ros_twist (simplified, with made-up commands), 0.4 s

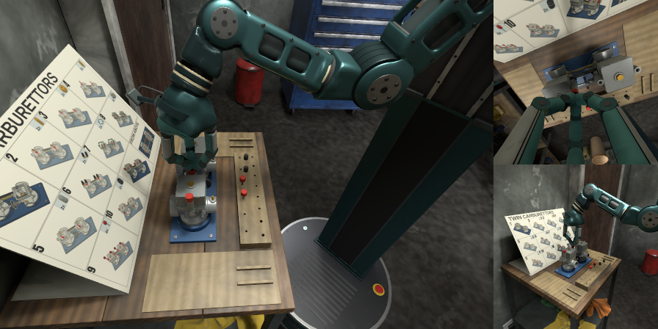R 464 -272 150, -1 0 -100, -100 0 1, 0, tips 0 -7 151, 5 3 150, -6 3 152. Base. Camera 656 40 520, -52 -46 -72, -72 69 8

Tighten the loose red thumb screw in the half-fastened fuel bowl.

twist: {linear: {x: 0.001, y: -0.002, z: 0.002}, angular: {x: 0.00, y: -0.01, z: 2.04}}
gripper: {position: 0.020}
thumb: {thumb_x: 0.000, thumb_y: 0.000, thumb_z: 0.000}
index: {index_x: 0.000, index_y: 0.000, index_z: 0.000}
middle: {middle_x: 0.000, middle_y: 0.000, middle_z: 0.000}
cmd_vel: {linear: {x: 0.000, y: 0.000}, angular: {z: 0.000}}
